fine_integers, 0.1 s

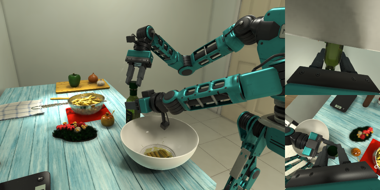R 504 -329 224, 43 39 -81, 69 -73 1, 32. L 504 -327 135, 27 -90 -33, 96 29 0, 47. Camera 772 294 418, -42 -84 -34, -90 44 2
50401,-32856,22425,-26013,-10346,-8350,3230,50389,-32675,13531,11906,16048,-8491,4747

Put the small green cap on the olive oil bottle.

50402,-32861,22028,-28124,-6038,-8929,0,50412,-32678,13530,11909,16072,-8504,3763
